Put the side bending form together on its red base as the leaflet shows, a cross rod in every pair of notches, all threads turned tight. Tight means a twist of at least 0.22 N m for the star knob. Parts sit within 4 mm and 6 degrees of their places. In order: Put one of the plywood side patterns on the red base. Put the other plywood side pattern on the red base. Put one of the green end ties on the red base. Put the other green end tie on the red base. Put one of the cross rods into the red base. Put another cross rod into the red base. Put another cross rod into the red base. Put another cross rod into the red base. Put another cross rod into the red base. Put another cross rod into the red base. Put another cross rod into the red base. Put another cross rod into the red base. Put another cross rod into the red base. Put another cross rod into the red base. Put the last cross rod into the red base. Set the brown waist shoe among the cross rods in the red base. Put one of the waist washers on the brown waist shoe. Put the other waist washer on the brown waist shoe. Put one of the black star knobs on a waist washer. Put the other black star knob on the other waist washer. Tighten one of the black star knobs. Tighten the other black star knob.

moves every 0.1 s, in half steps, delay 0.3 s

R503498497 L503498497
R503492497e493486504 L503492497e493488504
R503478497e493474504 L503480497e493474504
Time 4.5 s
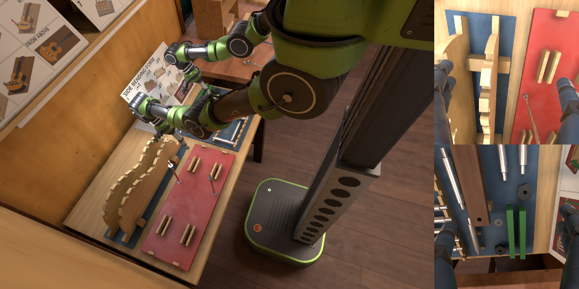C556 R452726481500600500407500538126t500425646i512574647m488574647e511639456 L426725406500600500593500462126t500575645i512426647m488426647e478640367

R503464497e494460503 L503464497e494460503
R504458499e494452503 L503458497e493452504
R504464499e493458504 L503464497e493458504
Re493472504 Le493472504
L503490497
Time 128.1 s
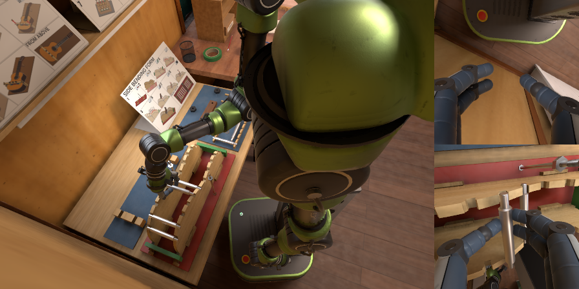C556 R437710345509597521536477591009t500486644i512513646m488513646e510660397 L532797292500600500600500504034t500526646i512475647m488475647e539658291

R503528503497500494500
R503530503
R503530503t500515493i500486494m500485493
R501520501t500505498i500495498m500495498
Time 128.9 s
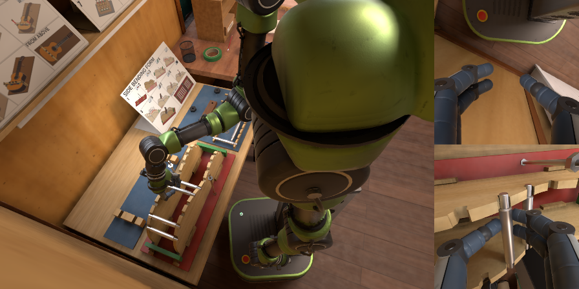C556 R437717346515597518535477591011t500485644i512514646m488513646e509660397 L532797292500600500600500504034t500526646i512475647m488475647e539658291

Rt500498500
Ri500502500m500503500
Rt500498501i500502500
Rt500498501m500502500
Rt500498501
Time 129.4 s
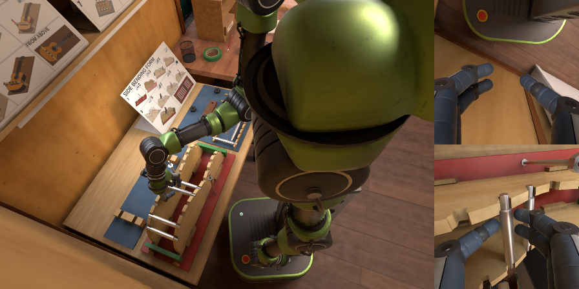C556 R437717346515597518535477591019t500482644i512518646m488518647e509660397 L532797292500600500600500504034t500526646i512475647m488475647e539658291

hold
Rt500499500
hold
Rt500499500
hold
R499486499
R497470497
R497442494
R500418497i500501500
R504398507t500503499i500498500m500497499
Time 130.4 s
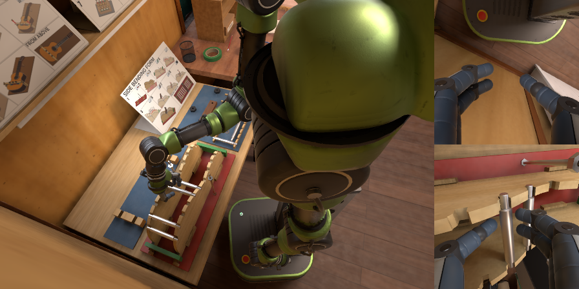C556 R437715346515597518535478591023t500479645i512519646m488519647e508660397 L532797292500600500600500504034t500526646i512475647m488475647e539658291

R513396526501500499500t500502500i500499500m500499500
R531434558504500499500t500504499i500498499m500497499
R548482589t500507498i500495499m500494499
R560522611507500499500t500501500i500499500m500499500
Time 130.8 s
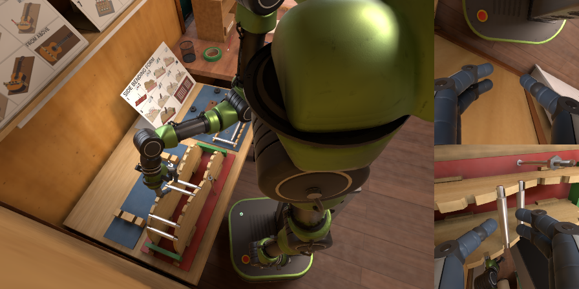C556 R437702347515597518535478591020t500481645i512518646m488518646e508660396 L532797292500600500600500504034t500526646i512475647m488475647e539658291

R565540619507500499500t500498501i500501501m500502501
R566546621508500500500
R566550621508500500500t500497501
R563550621510502499500m500501500
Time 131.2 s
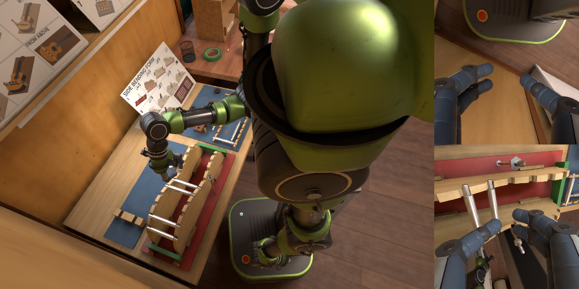C556 R445701362515597521535475590015t500484644i512516646m488516646e519660403 L532797292500600500600500504034t500526646i512475647m488475647e539658291

R559550622
R548552624509500498500
R532552628508500500500
R510552631508500500500
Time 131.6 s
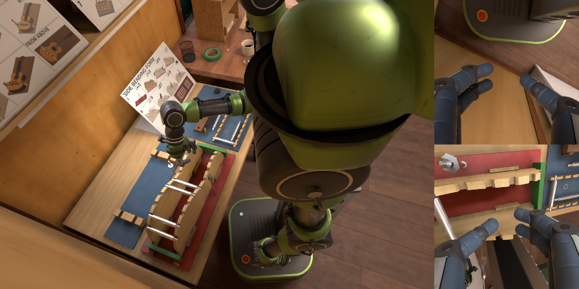C556 R455709381516596524536471589020t500481645i512518646m488518647e534658407 L532797292500600500600500504034t500526646i512475647m488475647e539658291

R498550634508500500500
R499548636510500499500
R510546636
R527542634508498500500
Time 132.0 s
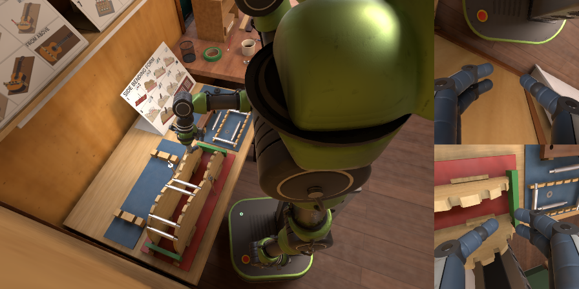C556 R458717402516595528536468588020t500481645i512518646m488518647e541657401 L532797292500600500600500504034t500526646i512475647m488475647e539658291

R543540631508498500500
R556540627
R565540625507500499500
R570540622507500499500
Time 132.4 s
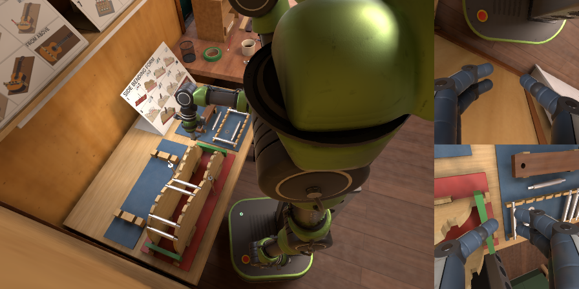C556 R461724423516594531535465587020t500481645i512518646m488518647e539657394 L532797292500600500600500504034t500526646i512475647m488475647e539658291

R575540621509500498500
R581540616509500498500
R588542609509500498500
R596544600509500498500
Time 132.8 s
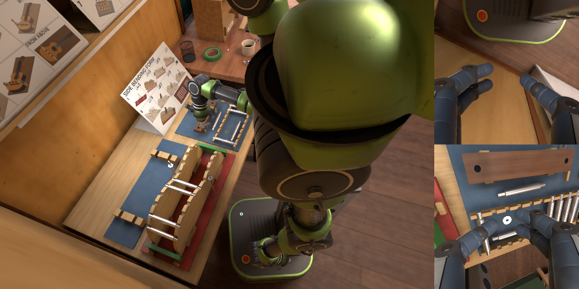C556 R471731442516593534535463586020t500481645i512518646m488518647e535657386 L532797292500600500600500504034t500526646i512475647m488475647e539658291

R602546589510500499500
R602544565
R593540540507500499500
R571532530506500497500
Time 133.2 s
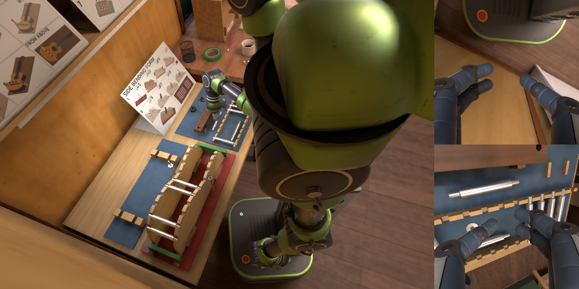C556 R486738459516591537535459584020t500481645i512518646m488518647e528658383 L532797292500600500600500504034t500526646i512475647m488475647e539658291

R547522528506500497500
R524512524
R512506516
hold
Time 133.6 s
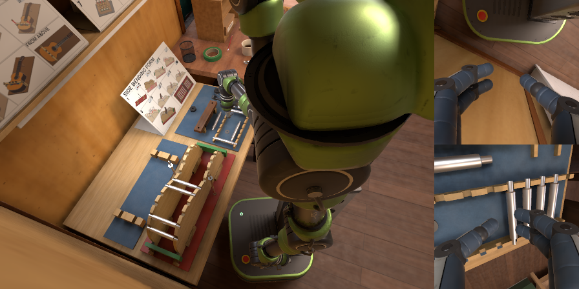C556 R498743465516590540535457583020t500481645i512518646m488518647e524658381 L532797292500600500600500504034t500526646i512475647m488475647e539658291

hold
hold
hold
R501510501
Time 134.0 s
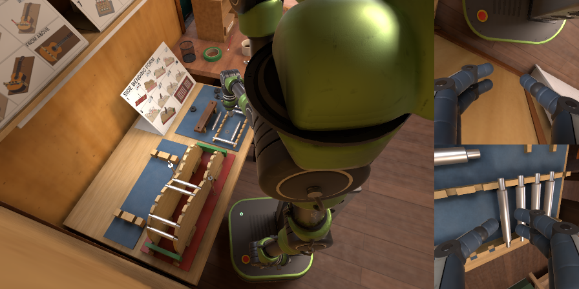C556 R499744467517590541535456583020t500481645i512518646m488518647e523658382 L532797292500600500600500504034t500526646i512475647m488475647e539658291

R503522503
R504538507
R506546513
R506542516
R505534514
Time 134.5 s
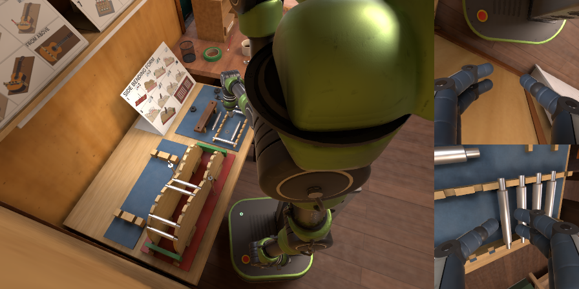C556 R500747467517590541535456583020t500481645i512518646m488518647e522658383 L532797292500600500600500504034t500526646i512475647m488475647e539658291

R504522507
hold
hold
hold
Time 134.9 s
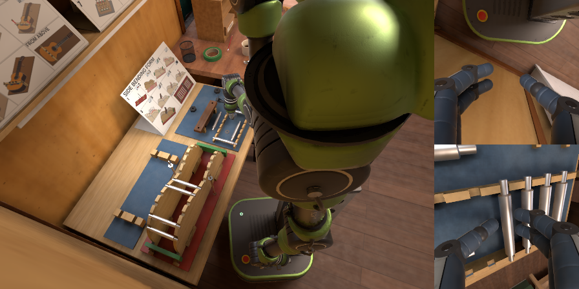C556 R501753470517590541535456583020t500481645i512518646m488518647e521659387 L532797292500600500600500504034t500526646i512475647m488475647e539658291

hold
Rt500505500i500495500m500495500
hold
Rm500495500
Rt500501500i500499500m500499500
Rt500508496i500493497m500493497
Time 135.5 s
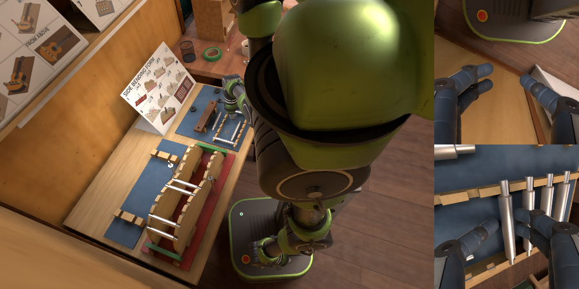C556 R501753470517590541535456583017t500483645i512516647m488517647e521659387 L532797292500600500600500504034t500526646i512475647m488475647e539658291

Rt500517492i500487494m500487494
R500492500t500521489i500483492m500483492
R500478500i500483493
R492460491499500501500t500521489i500482492m500482492
R477446478496500501500t500522489i500481492m500481492
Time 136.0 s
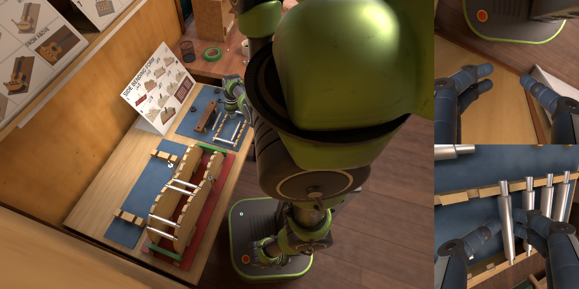C556 R501753470517590541535456583010t500486644i512514646m488514646e521659387 L532797292500600500600500504034t500526646i512475647m488475647e539658291

R452438459494500503500t500522488m500481491
R424436442490500504500i500480491
R403438429488500505500
R392440420488500505500m500480491
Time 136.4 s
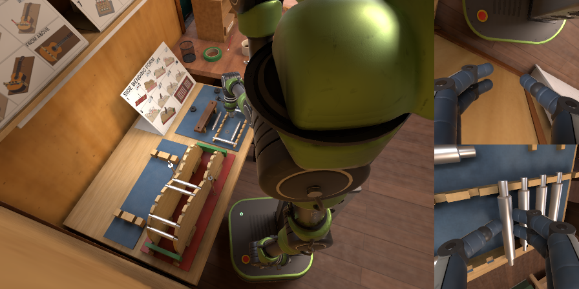C556 R499747468517590540535457583009t500487644i512514646m488514646e522658384 L532797292500600500600500504034t500526646i512475647m488475647e539658291

R393446411488498505500
R396448403488498505500
R402452395488498505500
R409454385488500505500
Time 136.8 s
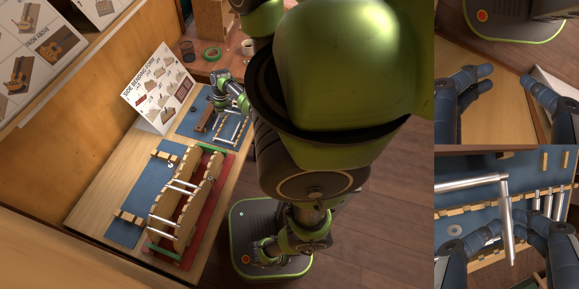C556 R484738457515593535536462585009t500487644i512514646m488514646e529658384 L532797292500600500600500504034t500526646i512475647m488475647e539658291

R417458378488500505500
R424458372488500505500
R432458368488500505500
R439458364490500507500
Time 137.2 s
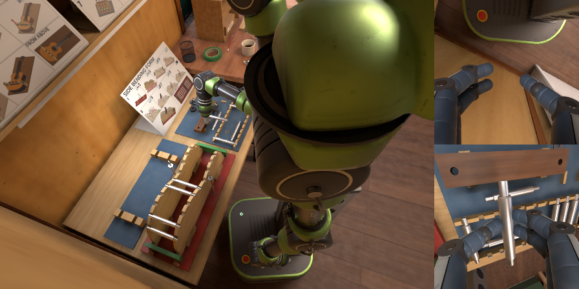C556 R468730441513595530536467587009t500487644i512514646m488514646e535657388 L532797292500600500600500504034t500526646i512475647m488475647e539658291

R453458362488500505500
R472458358488500505500
R494456357488500505500
R520454358488500505500
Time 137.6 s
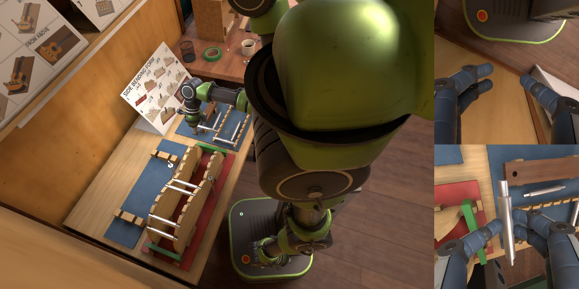C556 R458724420511596525537472589009t500487644i512514646m488514646e540657394 L532797292500600500600500504034t500526646i512475647m488475647e539658291

R527452360487500506500
R518448362486500505500
R497446362486500505500
R471446364486498505500
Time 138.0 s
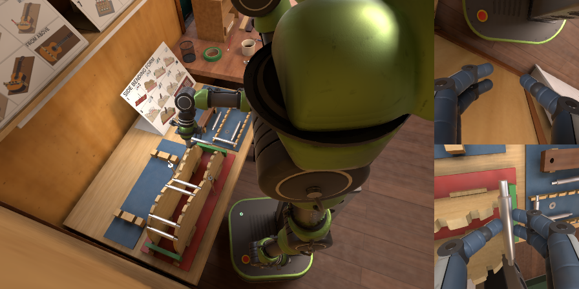C556 R457717398508597521537478590009t500487644i512514646m488514646e545655402 L532797292500600500600500504034t500526646i512475647m488475647e539658291

R452454363486500505500
R440466363486500505500
R436476361486500505500
R435484359486500505500
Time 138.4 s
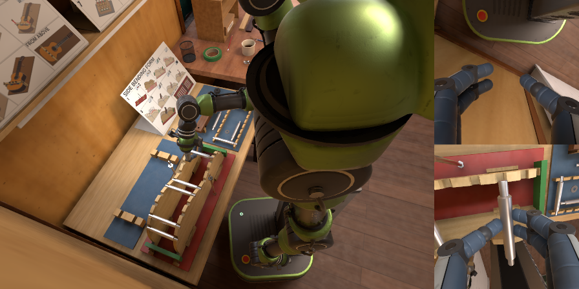C556 R456708376505599514537485592009t500487644i512514646m488514646e540657409 L532797292500600500600500504034t500526646i512475647m488475647e539658291

R435490362486500505500
R436492367486500505500
R445496383487500506500
R458502412490500504500
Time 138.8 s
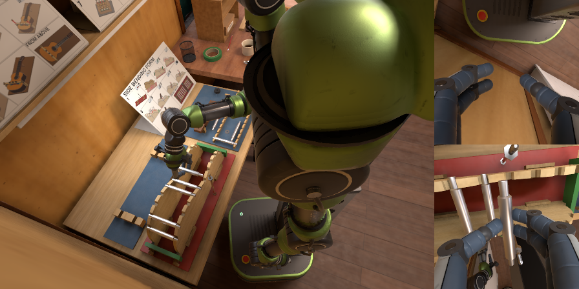C556 R446705355503600508537492592009t500487643i512514646m488514646e524660406 L532797292500600500600500504034t500526646i512475647m488475647e539658291

R473504443493500504500
R486504470t500521489i500479490m500479490
hold
hold
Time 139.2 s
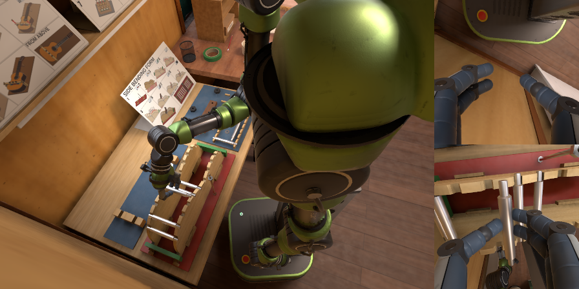C556 R438705337501600502537498593009t500487643i512514646m488514646e514660400 L532797292500600500600500504034t500526646i512475647m488475647e539658291

hold
hold
R503508506499498499500
R502518509497498497500
